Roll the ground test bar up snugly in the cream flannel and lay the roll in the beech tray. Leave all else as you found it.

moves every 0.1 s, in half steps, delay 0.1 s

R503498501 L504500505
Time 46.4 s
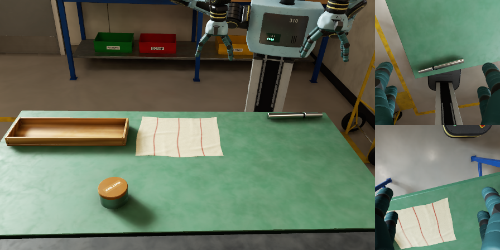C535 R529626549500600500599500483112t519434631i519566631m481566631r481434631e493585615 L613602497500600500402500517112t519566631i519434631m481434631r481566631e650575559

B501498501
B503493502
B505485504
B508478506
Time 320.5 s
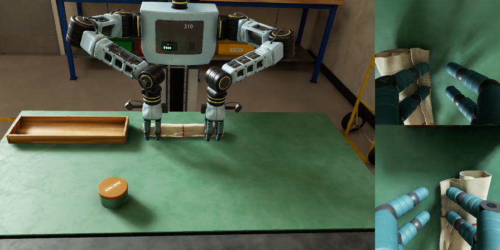C535 R475677481500600500494500600022t519481631i519519631m481519631r481481631e411600518 L528677483500600500506500400021t519519631i519482631m481481631r481519631e586606531

R500498494 L500500494
R502500493 L500500494
R502500493 L500500494
R501498491 L499498492
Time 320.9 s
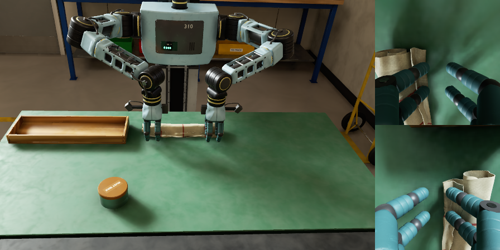C535 R475677479500600500495500600022t519481631i519519631m481519631r481481631e412600518 L528677482500600500506500400021t519519631i519482631m481481631r481519631e586607530

R500496487 L500496487
R499492485 L501492485
R500484487e510492498 L501482487
R500472494 L502472495
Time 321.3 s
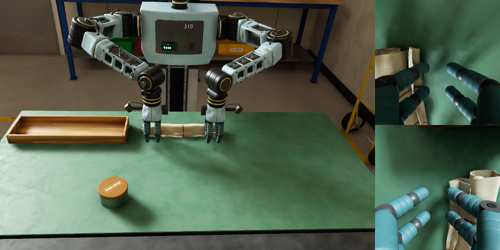C535 R475676477500600500494500600022t519481631i519519631m481519631r481481631e413601518 L528676479500600500506500400021t519519631i519482631m481481631r481519631e585607530

R501462502 L500462504e498480501
R500460513 L499460515e504476505
R498466524 L497466527
R496476536 L497478537
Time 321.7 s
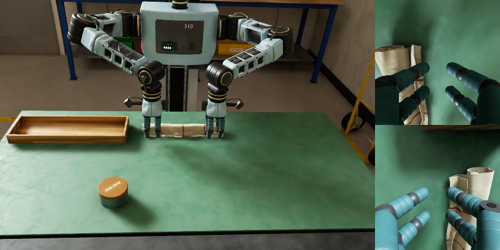C535 R475671477500600500494500600022t519481631i519519631m481519631r481481631e413598518 L528670480500600500506500400021t519519631i519482631m481481631r481519631e585604530

R497486542 L498488541
R497492537 L500492539
R499496526 L499496526
L499498515
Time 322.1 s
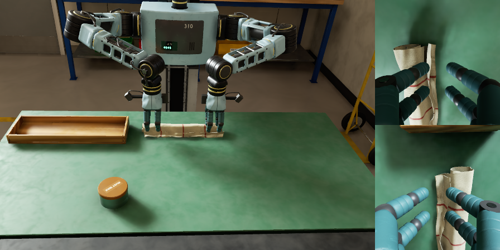C535 R474668483500600499494501600022t519481631i519519631m481519631r481481631e410596520 L528668486500600499506499400021t519519631i519482631m481481631r481519631e588602532

hold
hold
R520500503 L514498503
R544500505 L529496504
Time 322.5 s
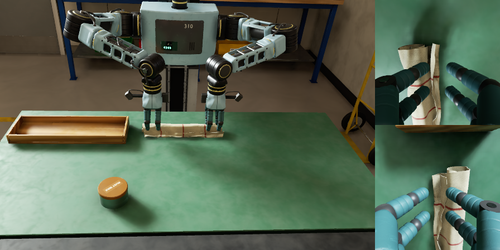C535 R474668484500600500494500600022t519481631i519519631m481519631r481481631e409595520 L528668486500600500506500400021t519519631i519482631m481481631r481519631e588602533

R569502506e561498481 L549494505
R583502505 L560494505
R588502507 L558494506
R588504507 L546496504
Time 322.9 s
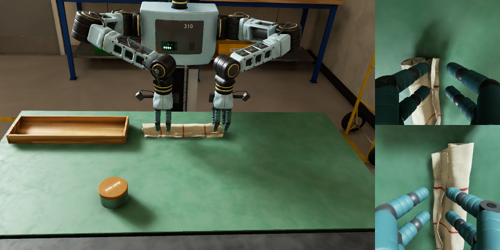C535 R485669484500600500494500600022t519481631i519519631m481519631r481481631e417595518 L535668487500600500506500400021t519519631i519482631m481481631r481519631e593602536

R581506506 L527496505
R571510501 L513498501
R550518496
R527526492
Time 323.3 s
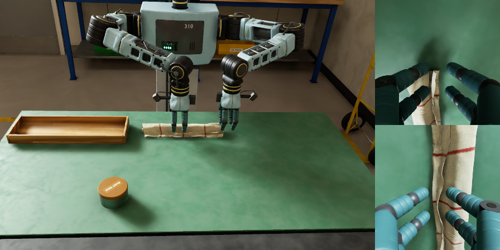C535 R499670485499600500494500600022t519481631i519519631m481519631r481481631e429597515 L540667487500600500506500400021t519519631i519482631m481481631r481519631e597602539

R511532489e520518497
R501532487e514518497
R497528482e512516498
R492524478
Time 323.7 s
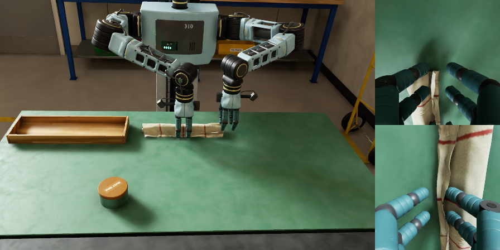C535 R501675482500600500494500600022t519481631i519519631m481519631r481481631e434600515 L540667487500600500506500400021t519519631i519482631m481481631r481519631e597602539

R488516473
R482508470
R471502475
R461502481
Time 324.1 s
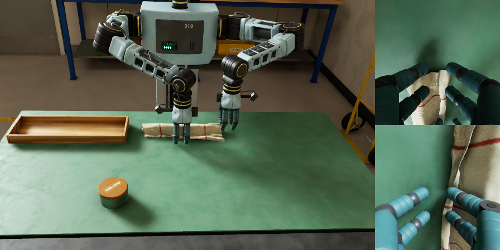C535 R499678478500600500494500600022t519481631i519519631m481519631r481481631e435603514 L540667487500600500506500400021t519519631i519482631m481481631r481519631e597602539

R451500489
R447500494
R444498498e458494503
R444498500e459492505
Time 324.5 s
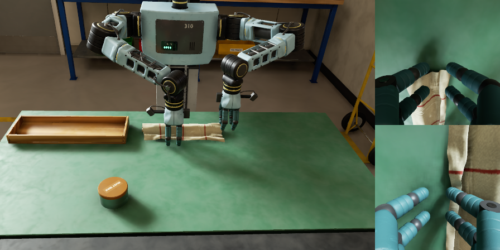C535 R492678475500600500495500600022t519481631i519519631m481519631r481481631e429603514 L540667487500600500506500400021t519519631i519482631m481481631r481519631e597602539

R444498500e460490507
R444500500
R446500499
R446500499
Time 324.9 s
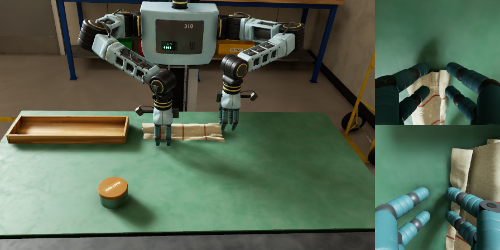C535 R483678475500600500494500600022t519481631i519519631m481519631r481481631e422601515 L540667487500600500506500400021t519519631i519482631m481481631r481519631e597602539

R445498497
R448498492 L499498503
R457498482
R469496473
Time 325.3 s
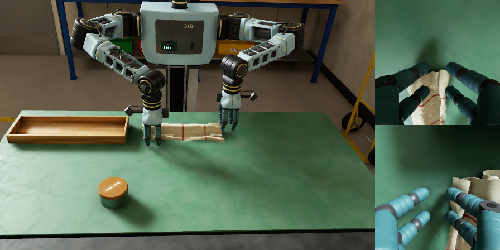C535 R474678474500600500494500600022t519481631i519519631m481519631r481481631e415601517 L540667487500600500506500400021t519519631i519482631m481481631r481519631e597602539

R485482478
R498466490
R508454505e507476502
R512452515
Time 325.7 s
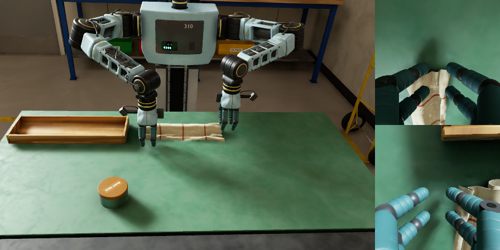C535 R472675470500600500494500600022t519481631i519519631m481519631r481481631e414602517 L540667487500600500506500400021t519519631i519482631m481481631r481519631e597602539

R509464514
hold
hold
R499498503
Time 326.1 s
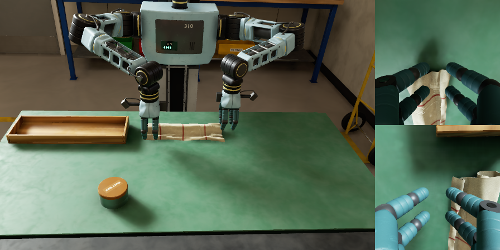C535 R473670472500600500494500600022t519481631i519519631m481519631r481481631e414598518 L540667487500600500506500400021t519519631i519482631m481481631r481519631e597602539

hold
hold
R508494510t500488500i500512500m500512500r500488500 L508492503
R518490519 L517482506
R534484534500498500500i500511500 L531470508
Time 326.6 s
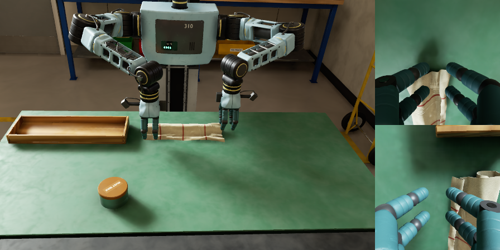C535 R473669472500600500495500600025t519479631i519520631m481521631r481480631e414598518 L540667487500600500506500400021t519519631i519482631m481481631r481519631e597602539

R545480545r500495500 L543462512
R557478555500498500500 L554454514
R566480561500498500500e535484495 L563446515
R573488564500496500500e543484495 L568442515
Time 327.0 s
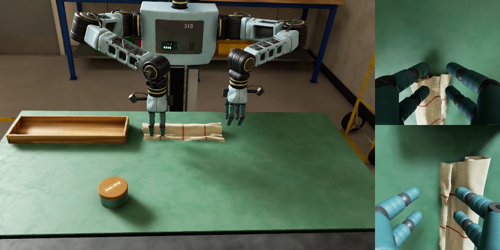C535 R480667478500600500494500600045t519469631i519531631m481531631r481470631e416596518 L547662489500600500506500400021t519519631i519482631m481481631r481519631e601601543

R575494562 L566442516
R571498557 L559446514
R561502550502498499500 L551454511
R547502540 L538464509
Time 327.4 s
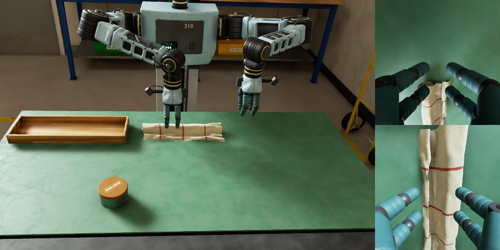C535 R492665488499600499492501600046t519469631i519531631m481531631r481470631e423593517 L558652491499600499506499400021t519519631i519482631m481481631r481519631e606599550

R534502528 L526474507
R519500516 L515484505
hold
hold
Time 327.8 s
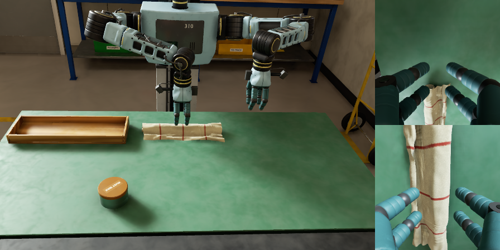C535 R499666493499600500491500600046t519469631i519531631m481531631r481470631e428594516 L563648492499600500506500400021t519519631i519482631m481481631r481519631e608599554

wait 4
L497498503
hold
hold
R497514503 L496498501
R497530503e506508498
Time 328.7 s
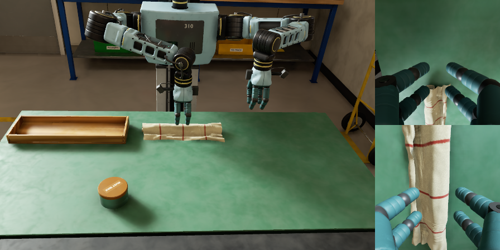C535 R500666493500600500491500600046t519469631i519531631m481531631r481470631e428594516 L564647492500600500506500400021t519519631i519482631m481481631r481519631e609599554

R497544503
R496546501
R499542503
R497534503
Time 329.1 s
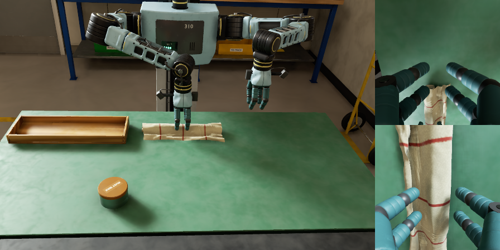C535 R499672494500600500491500600046t519469631i519531631m481531631r481469631e429596516 L564647492500600500506500400021t519519631i519482631m481481631r481519631e608599554

R499528503
R497524503
R498516501
hold
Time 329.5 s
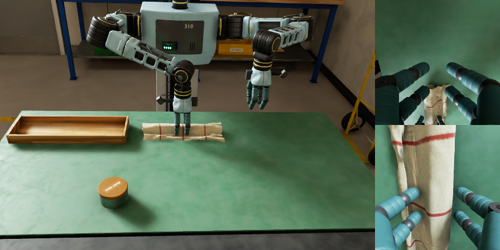C535 R499677494500600500491500600046t519469631i519531631m481531631r481469631e430598515 L563647492500600500506500400021t519519631i519482631m481481631r481519631e608599554

hold
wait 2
Rt500505500i500495500m500495500r500505500
hold
Rt500505500i500495500m500495500r500505500
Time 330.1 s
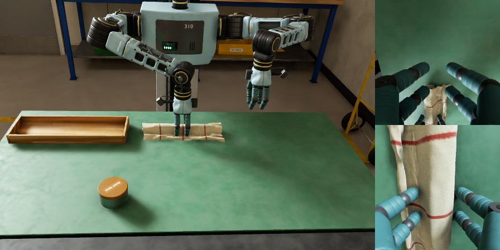C535 R500678494500600500491500600044t519470631i519530631m481530631r481470631e430599515 L563647492500600500506500400021t519519631i519482631m481481631r481519631e608599554

Rt500505500i500495500m500495500r500505500
Rt500505500i500495500m500495500r500506500
Rt500505500i500495500m500495500
Rt500505500i500495500m500495500r500505500
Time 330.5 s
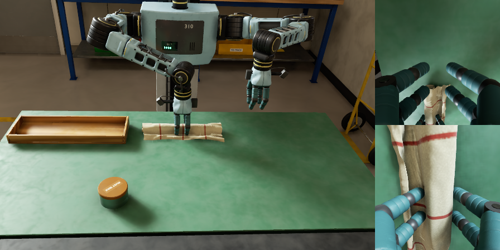C535 R500678494500600500491500600032t519477631i519524631m481524631r481476631e430599515 L563647492500600500506500400021t519519631i519482631m481481631r481519631e608599554

Rt500505500i500495500m500495500r500505500
Rt500505500i500495500m500495500r500506500
Rt500505500i500494500m500494500
Rt500503499i500498499m500493499r500507499
Rt500501499m500497499r500508499
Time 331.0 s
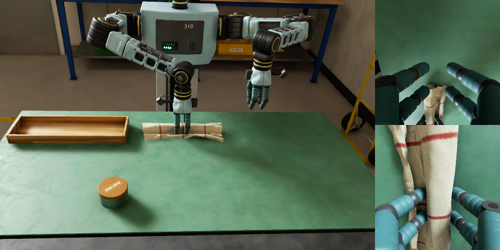C535 R500678494500600500491500600025t519481632i519523632m481522632r481480632e430599515 L563647492500600500506500400021t519519631i519482631m481481631r481519631e608599554

Rt500506498i500490497m500491497r500509497
Rt500512496i500480494m500480493r500518493
Rt500518493i500471488m500471487r500527487
Rt500519492i500469487m500469486r500529486
Rm500470486
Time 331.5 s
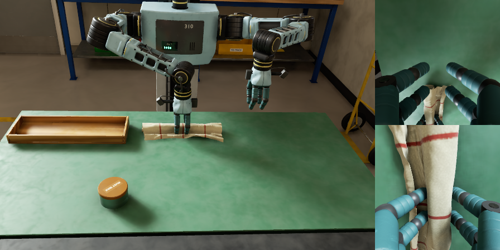C535 R500678494500600500491500600025t519482631i519523632m481522632r481481632e430599515 L563647492500600500506500400021t519519631i519482631m481481631r481519631e608599554

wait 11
R496500501
hold
hold
R496492501
R496482501
R496470501
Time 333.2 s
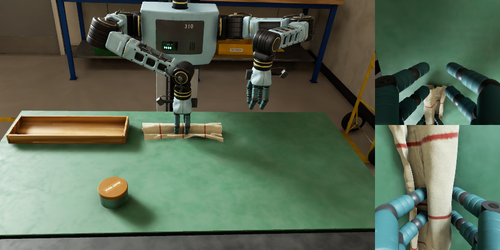C535 R499678494500600500491500600025t519482631i519523632m481521632r481481632e430599515 L564647492500600500506500400021t519519631i519482631m481481631r481519631e608599554

R499460503
R500454504
R501450504
R499462503e500482504
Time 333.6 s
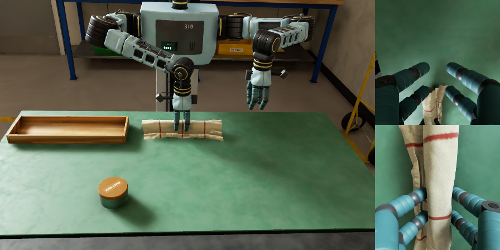C535 R499673493500600500491500600025t519482631i519523632m481521632r481481632e429597515 L563647492500600500506500400021t519519631i519482631m481481631r481519631e608599554

Re501490502
hold
hold
hold
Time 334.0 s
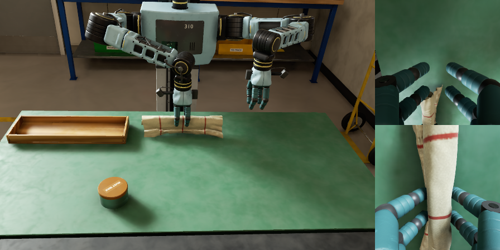C535 R499669493500600500491500600025t519482631i519523632m481521632r481481632e428595516 L564647492500600500506500400021t519519631i519482631m481481631r481519631e608599554

hold
hold
hold
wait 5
R499472503
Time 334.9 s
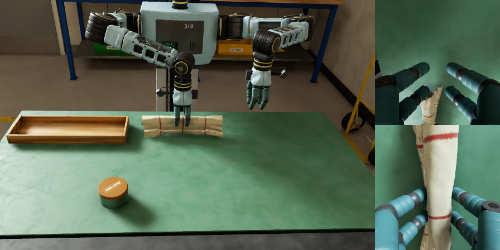C535 R499669493500600500491500600025t519482631i519523632m481521632r481481632e428595516 L564647492500600500506500400021t519519631i519482631m481481631r481519631e608599554

R499450503
R497420503e495466510
R493406505500502500500e490458514
R472402506e470458518
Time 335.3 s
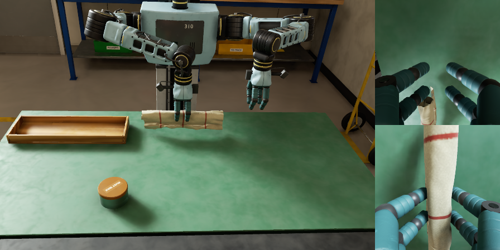C535 R499662493500600500491500600025t519482631i519523632m481521632r481481632e428593516 L564647492500600500506500400021t519519631i519482631m481481631r481519631e608599554

R447412512e448466520
R414442515e417476525
R390470520e401486531
R378492522e392500537
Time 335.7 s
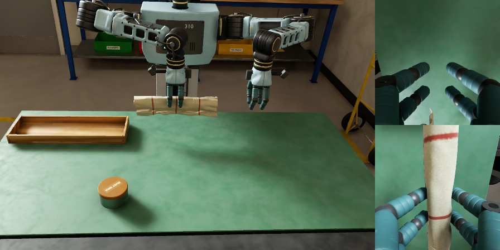C535 R491650495500600500492500600025t519482631i519523632m481521632r481481632e420587520 L564647492500600500506500400021t519519631i519482631m481481631r481519631e608599554

R374500524e390506544
R376506523e392518547
R376506523e395516557
R376506523e399526562
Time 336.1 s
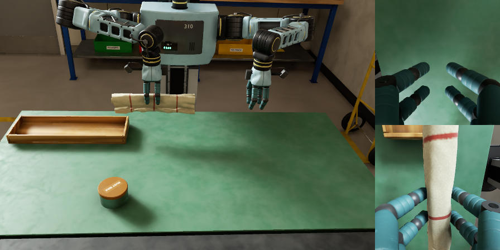C535 R470650498500600500492500600025t519482631i519523632m481521632r481481632e402587526 L563647492500600500506500400021t519519631i519482631m481481631r481519631e608599554

R374504524e405526570
R374504524e409530577
R376504523
R376504523501502502500
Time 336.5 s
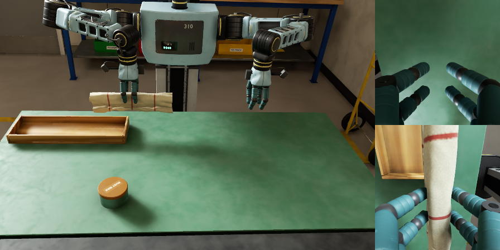C535 R450652501500600500492500600025t519482631i519523632m481521632r481481632e385591538 L563647492500600500506500400021t519519631i519482631m481481631r481519631e608599554

R376504523
R376504523
R376504523
R376504523
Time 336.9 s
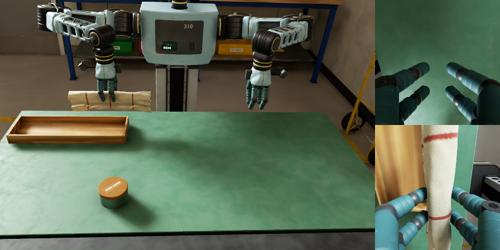C535 R430653504501600500493500600025t519482631i519523632m481521632r481481632e372599553 L563647492500600500506500400021t519519631i519482631m481481631r481519631e608599554

R376504523
R378504522
R384502522
R405502519
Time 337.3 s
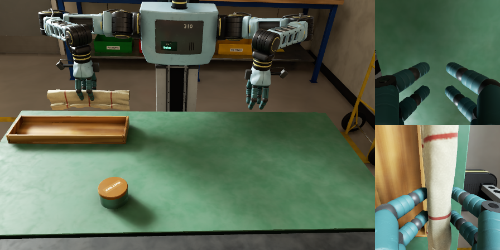C535 R409654508501600500493500600025t519482631i519523632m481521632r481481632e366609568 L563647492500600500506500400021t519519631i519482631m481481631r481519631e608599554

R427500515
R456498508
hold
R494494502 L503500503
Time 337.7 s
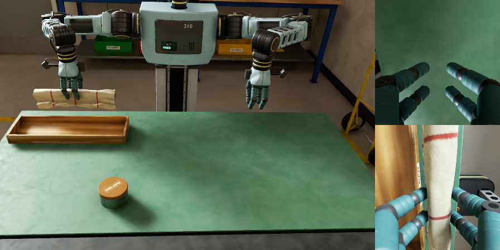C535 R398655510500600500493500600024t519482631i519522632m481521632r481481632e365614577 L563647492500600500506500400021t519519631i519482631m481481631r481519631e608599554

hold
hold
hold
hold
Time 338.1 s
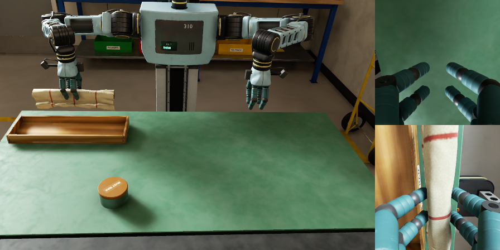C535 R397655509500600500493500600025t519482631i519522632m481521632r481481632e365614578 L563647492500600500506500400021t519519631i519482631m481481631r481519631e608599554

R505492502
R506492504
hold
hold
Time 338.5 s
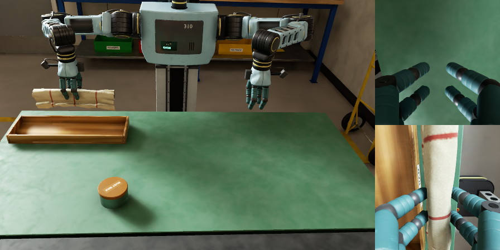C535 R397655510500600500493500600025t519482631i519522632m481521632r481481632e365614577 L563647492500600500506500400021t519519631i519482631m481481631r481519631e608599554

hold
R503492501499500498500
hold
R503494501502500499500
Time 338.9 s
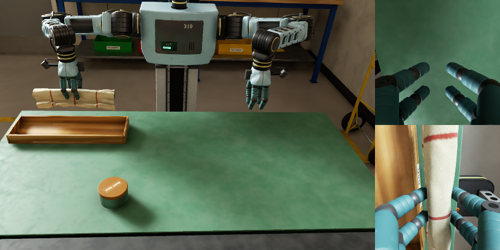C535 R398655510500600500493500600025t519482631i519522632m481521632r481481632e365614577 L563647492500600500506500400021t519519631i519482631m481481631r481519631e608599554

R501502502513500500500
R502514499526500501500
R502526495537500503500
R503536490544500505500
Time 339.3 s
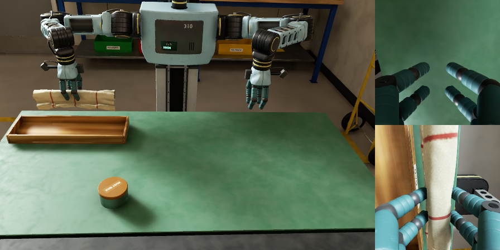C535 R397657509500600508493492599025t519482631i519523632m481521632r481481632e365613575 L563647492500600500506500400021t519519631i519482631m481481631r481519631e608599554

R503538486544498505500e523458414
R504534481542498503500e529462408
R503524473533500503500e533466413
R504516464527500503500
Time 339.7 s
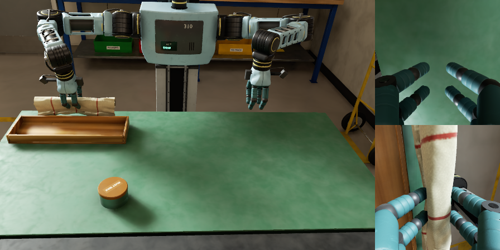C535 R398664507498594533493467594025t519482631i519522632m481521632r481481632e368607561 L563647492500600500506500400021t519519631i519482631m481481631r481519631e608599554

R505508456
R507504450
R506502448
R505504451500500500500
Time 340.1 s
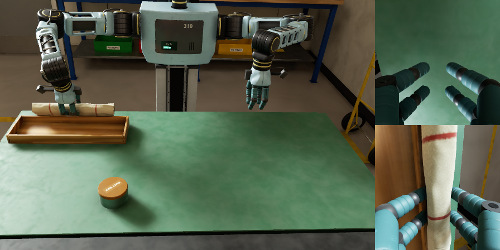C535 R398666500497591542493458590024t519482631i519522632m481521632r481481632e374604549 L563647492500600500506500400021t519519631i519482631m481481631r481519631e608599554

R505508457
R504514464
R504518471
R503520475
